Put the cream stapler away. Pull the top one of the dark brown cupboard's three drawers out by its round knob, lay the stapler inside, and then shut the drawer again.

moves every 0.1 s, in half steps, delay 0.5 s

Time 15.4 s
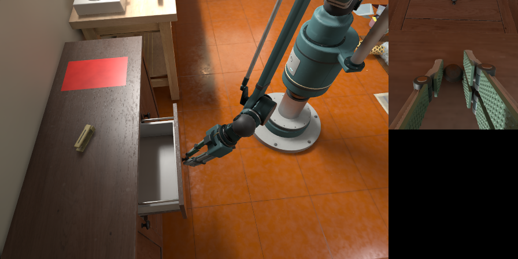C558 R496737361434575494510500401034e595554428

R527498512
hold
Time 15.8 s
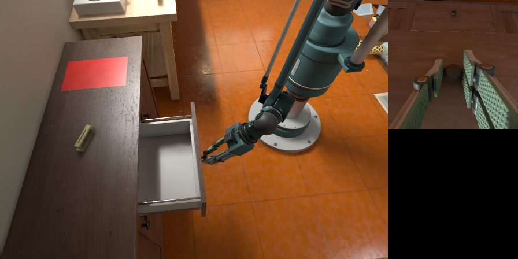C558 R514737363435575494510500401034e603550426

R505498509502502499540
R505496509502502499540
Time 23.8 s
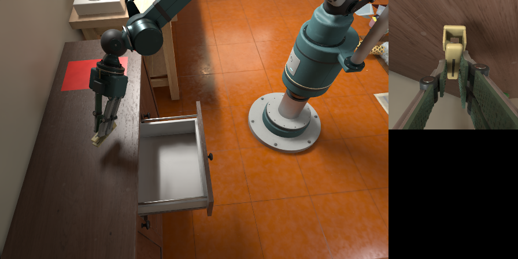C558 R419679364465577446584501446020e570547468

R606502489503532497500
R606504489503532497500
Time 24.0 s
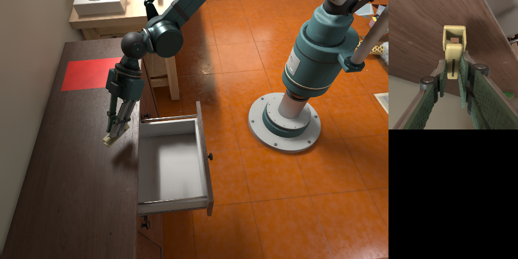C558 R431679363459577451577500437020e579540467

R594520489501530497500
R570552489501524497500
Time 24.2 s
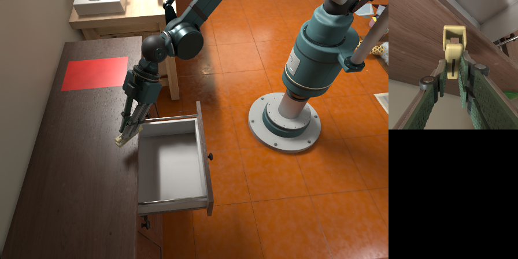C558 R440679362455577455571500430020e588534466

R537584491502514495500
R502600493502506495500
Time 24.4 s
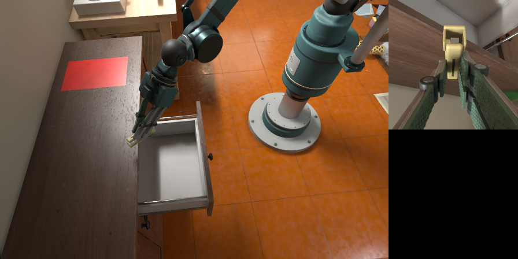C558 R455679361449577463559500419020e596530465

R471600495
R450594496
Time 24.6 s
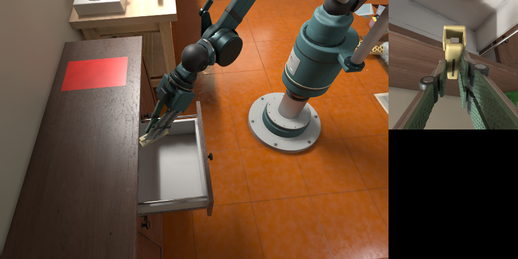C558 R464680361446577467552500414020e602527463

R439586495
R432580494
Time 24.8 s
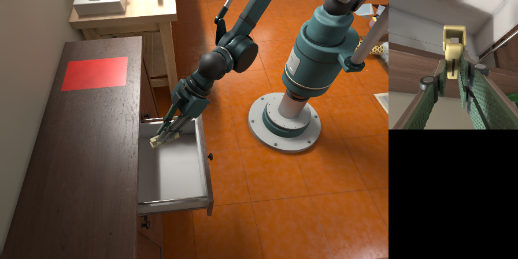C558 R471690360443577472544500410020e601530459

R428578495
R430578494
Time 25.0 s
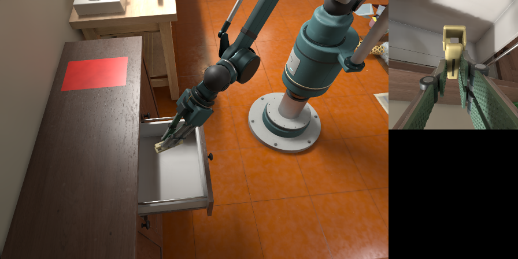C558 R469699359443577473543500410020e594536453

R441580495
R459580497
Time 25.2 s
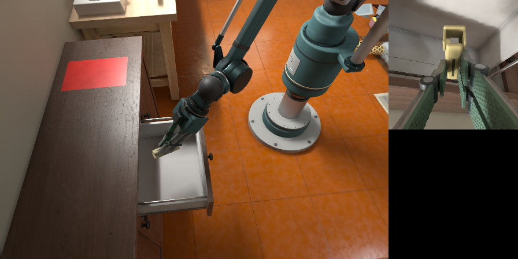C558 R463709358443578473543500410020e586544449

R476574498
R489558499
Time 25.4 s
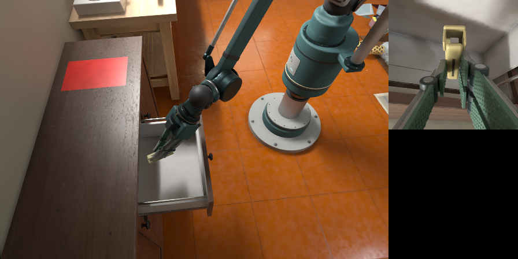C558 R455718358444578473543500410020e579552446

R496536499
R500514500
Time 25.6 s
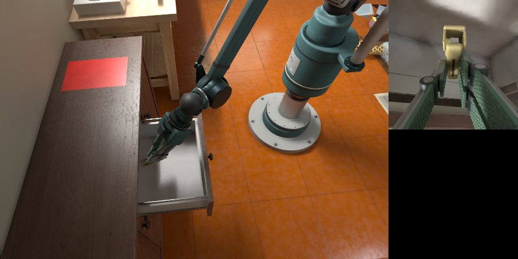C558 R446730357444579473543500410020e572560443

hold
hold
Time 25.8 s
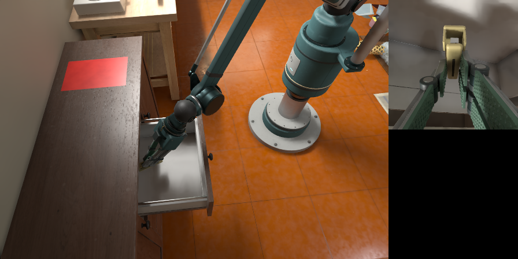C558 R444736357444578473543500410020e567567441

R500500500
R500502500
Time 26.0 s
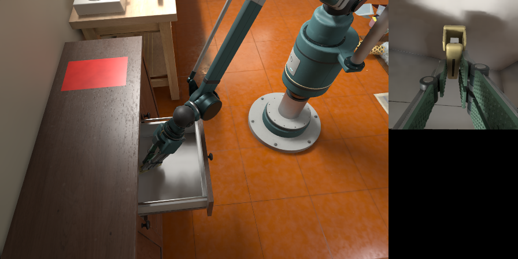C558 R443743356444578473543500410020e565570439

R500506500
R502508499
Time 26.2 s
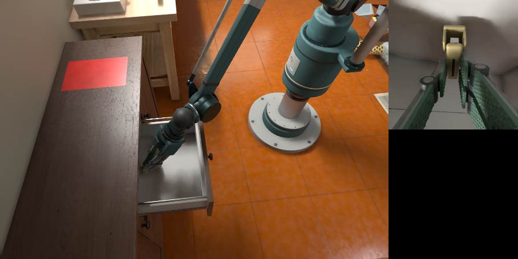C558 R443743357444578473543500410020e565570439

R502510499
R500510500
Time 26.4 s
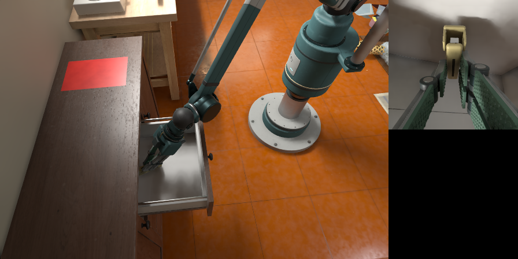C558 R443743357444578473543500410020e565570439

R500508500
R500508500
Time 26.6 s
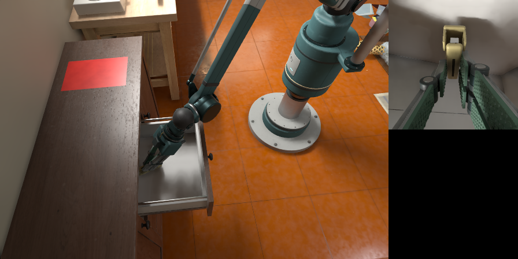C558 R443744357444578473543500410020e565571439

R500510500
R500510500
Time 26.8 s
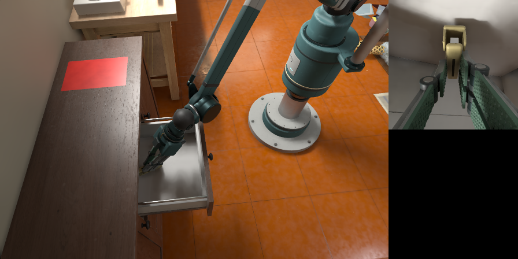C558 R443745356444578473543500410020e565572439

R500508500
R500508500
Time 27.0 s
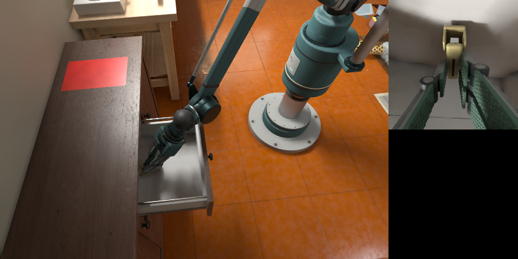C558 R443746356444578473543500410020e564573438

R500500500
hold
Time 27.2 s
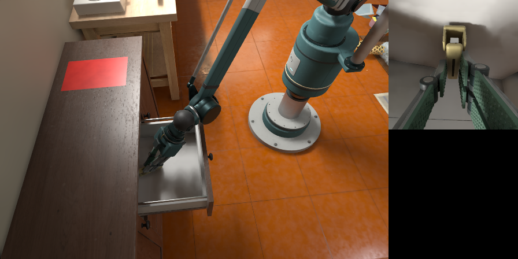C558 R443747356444578473543500410020e564573438

hold
R500500500
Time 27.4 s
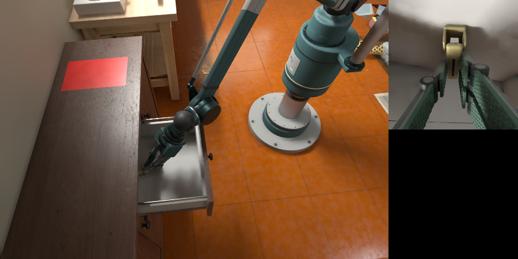C558 R443748356444578473543500410020e564574438

hold
hold
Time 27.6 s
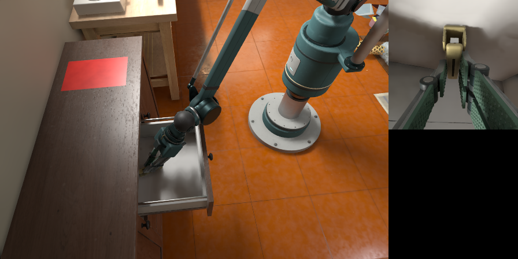C558 R443748356444578473543500410020e564574438

R500500500500500500540
R500500500500502500540
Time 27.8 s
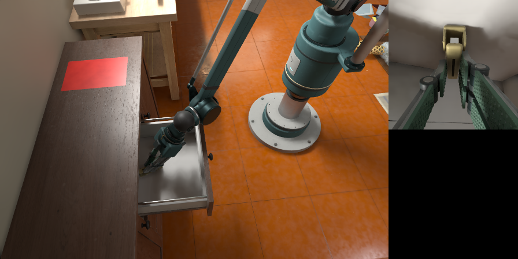C558 R443748356444578473543500410020e564574438

R500500500501502497540
R500500500501500497540
R500502500500500500540
R500500500500500500533
hold
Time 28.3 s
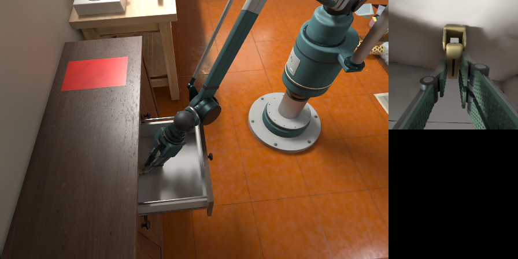C558 R443748356444578473543500410020e564574438

hold
R502492499
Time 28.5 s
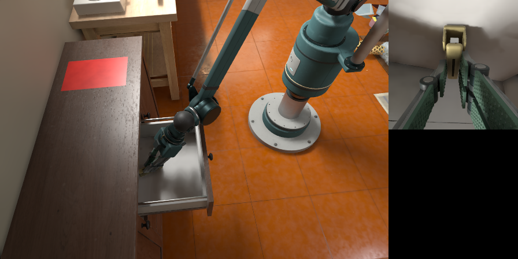C558 R443748356444579474543500410033e564574438

R504468501
R509442501
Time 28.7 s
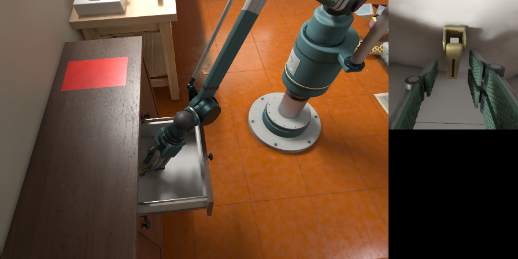C558 R443748356444579474543500409066e564574438

R518422502
R528410501
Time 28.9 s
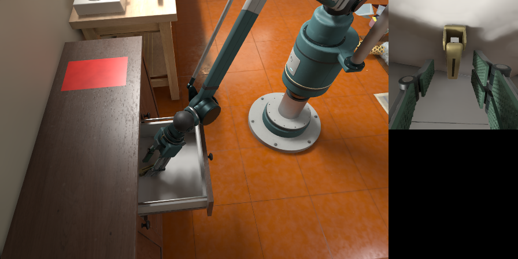C558 R443748356444579474543500410066e564574438

R541406503
R553410505
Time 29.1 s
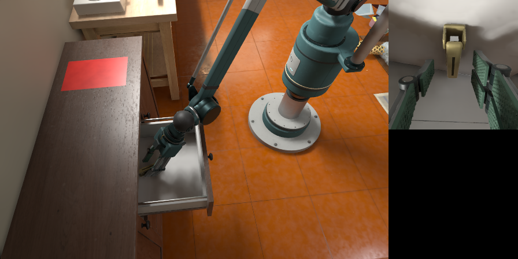C558 R443745356444579474543500410066e565571438

R557410506499502503500
R554408503499504503500
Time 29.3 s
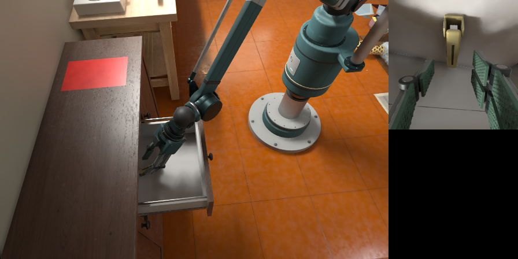C558 R445736357445579474543500410066e569565441

R545404501499508503500
R544404504501512502500
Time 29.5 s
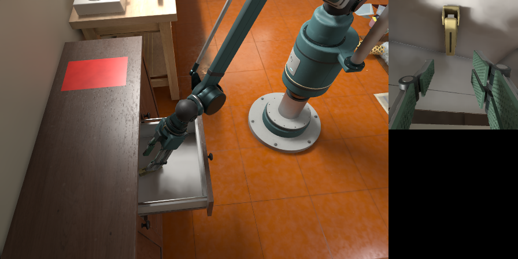C558 R450726357445579474543500410066e575556444

R553410505501514502500
R567424504499514503500
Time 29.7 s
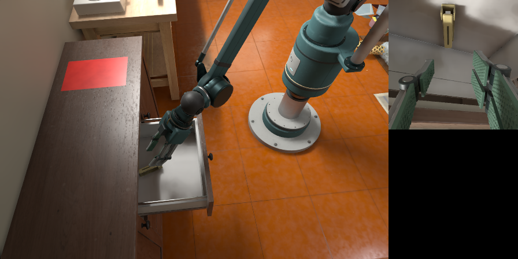C558 R458713358444579474542500409066e582548447

R585448507499514503500
R599474506499516503500
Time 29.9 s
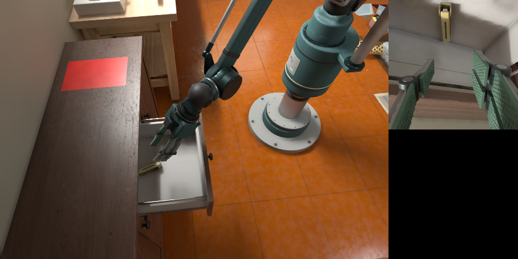C558 R462702358443579476538500408065e589541451

R606490506501516502500
R608498507501514502500
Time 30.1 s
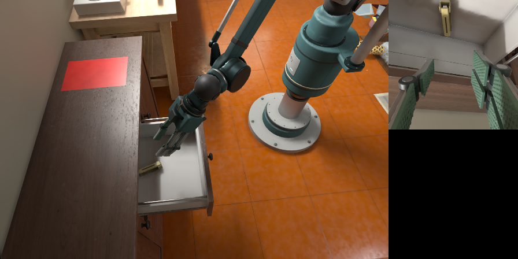C558 R467694359442579479535500406065e597534454

R608500507500514500500
R608504507502514499500
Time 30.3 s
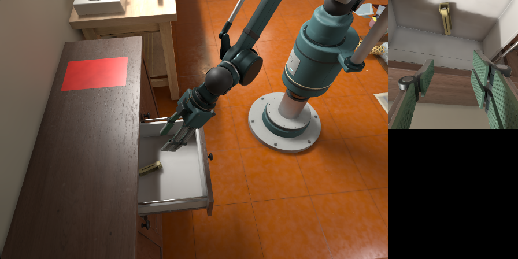C558 R479687360440578482528500404065e605529457

R606512506502512499500
R597530507501512497500
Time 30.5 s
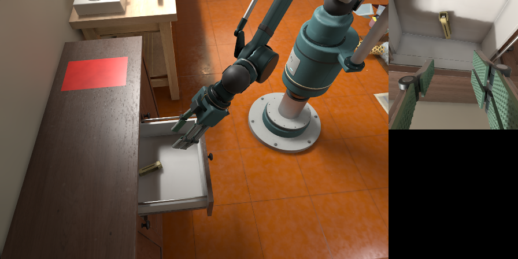C558 R491686361438577486523500403065e612525458

R573560504501510497500
R542590500503508497500
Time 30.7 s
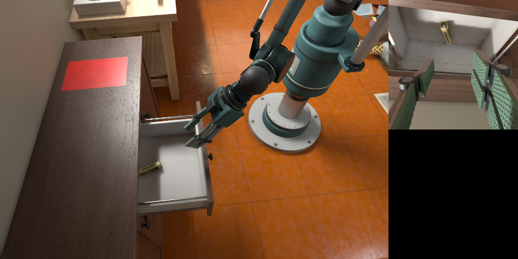C558 R500686361437577487519499402065e618523458

R515604499
R500608500
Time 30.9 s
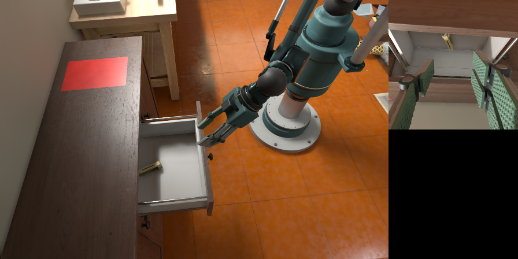C558 R514688363436576491513500401065e623521458

R492608501
R487604498
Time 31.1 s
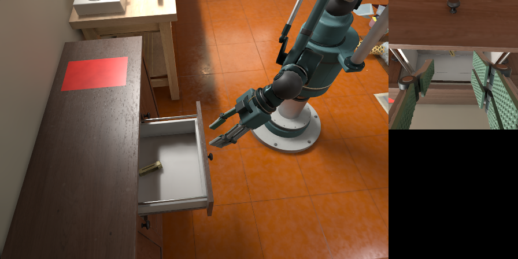C558 R520693363435576492511499401065e624523454

R485594499
R485578499
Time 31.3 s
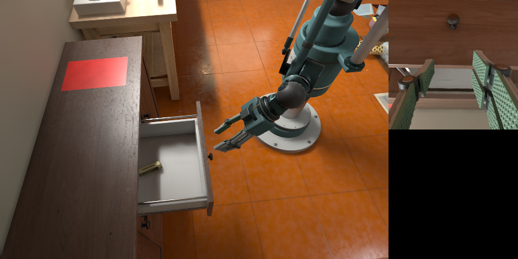C558 R522705363435576494509500400065e620528446

R487556498
R491534499
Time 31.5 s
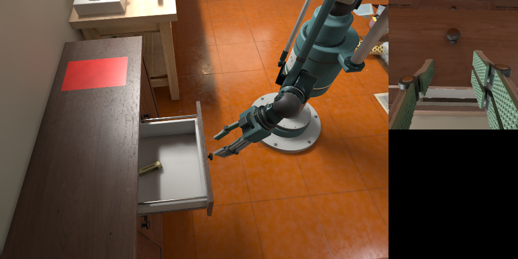C558 R521717363435576494509500400066e615536437

R496514501
hold
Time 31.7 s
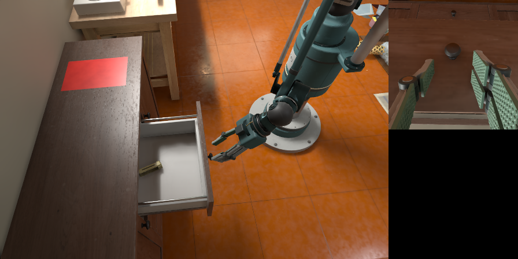C558 R519730363435576494509500400066e609543431

R500498500499500498500
hold
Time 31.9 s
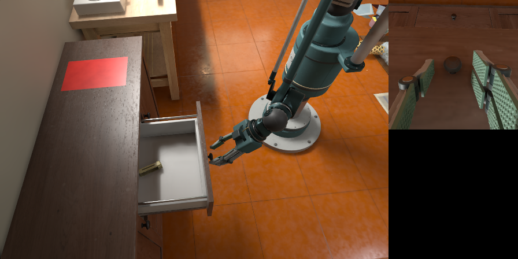C558 R518735362436576494509500400066e606548427

R500500500500500500460
R500500500500500500460
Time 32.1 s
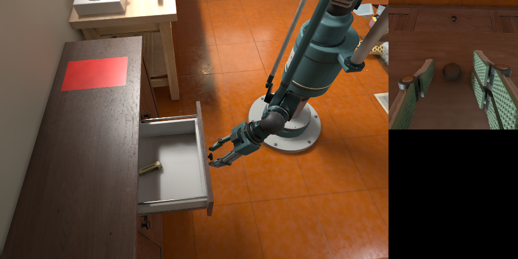C558 R517736363436577495509501400066e605549426

R500500500500500500460
hold
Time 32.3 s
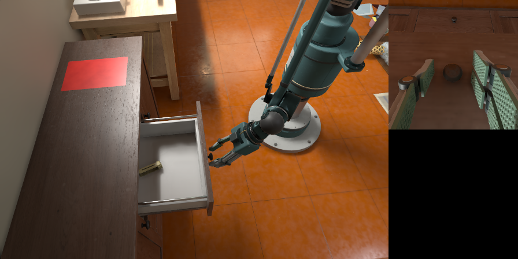C558 R517736363436577495509500400066e604549426

R500500500500500500460
R499500498500500500490
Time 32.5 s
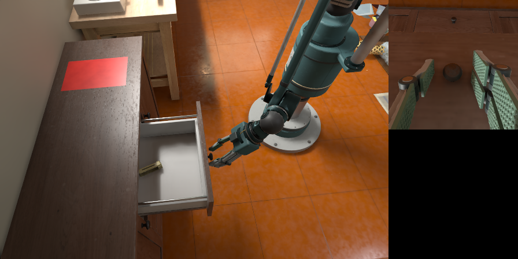C558 R517736363437577495509500400065e604549426

R495500498500500500490
R480500496500500500490
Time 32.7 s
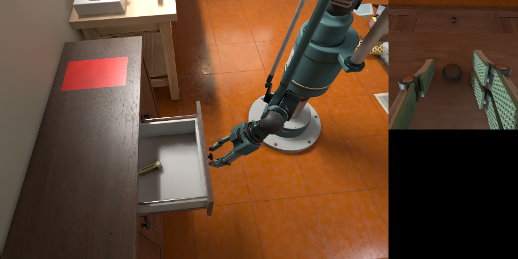C558 R517736363437577495509500400039e604549426

R456500496
R432500494
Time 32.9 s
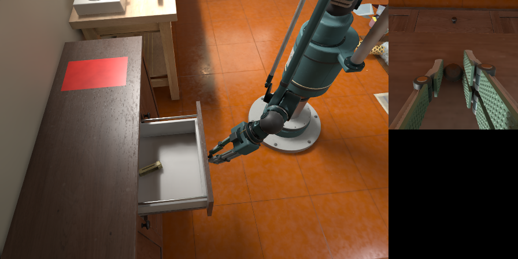C558 R517736363437577495509500400034e604549426

R415500491
R402502491
